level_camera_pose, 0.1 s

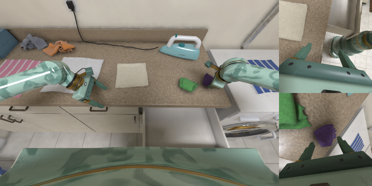R 419 494 393, 26 86 45, 45 -52 73, 76. L -177 462 268, 57 82 0, -1 1 -100, 89. Base. Head 0 58. Camera 1460, 0 85 53, 100 0 0
R605624348526586545545448573076 L456616317557582500499501400089 B500500500 E500500

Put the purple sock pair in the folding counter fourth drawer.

R606626349526586544545449573076
